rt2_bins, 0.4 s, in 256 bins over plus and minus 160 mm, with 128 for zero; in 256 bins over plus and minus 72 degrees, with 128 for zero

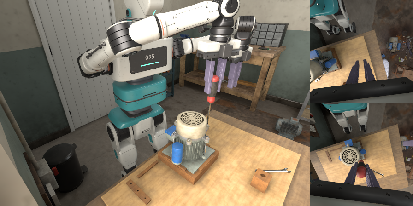R 459 60 335, 0 0 -100, 27 96 0, 28. L 396 293 269, 0 0 -100, -1 100 0, 18. Base. Camera 806 -425 597, -72 49 -49, 57 82 -2

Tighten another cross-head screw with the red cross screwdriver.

0 128 128 123 128 128 139 254 128 128 128 128 128 128 220 128 128 128
